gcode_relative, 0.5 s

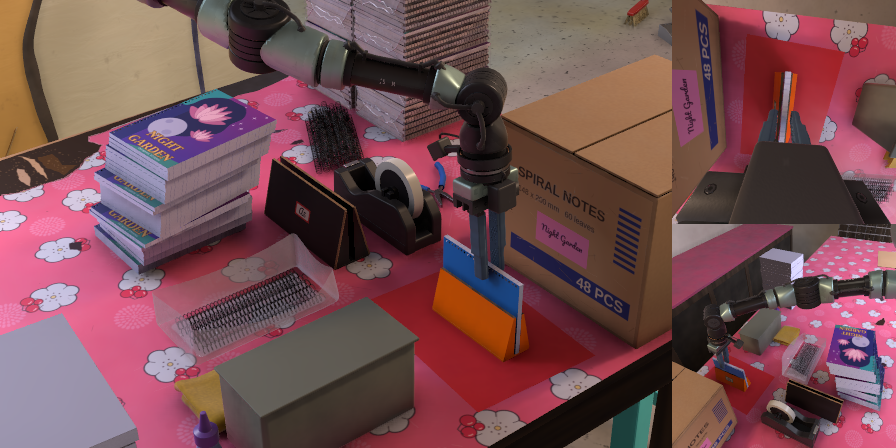R 283 564 117, 8 8 -99, 71 -70 0, 18. Camera 1457 596 940, -82 -17 -54, -17 98 -4

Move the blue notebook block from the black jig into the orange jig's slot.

G91 G1 X-0.4 Y-0.9 Z26.5 A0.0 B0.0 C0.0 S30.3
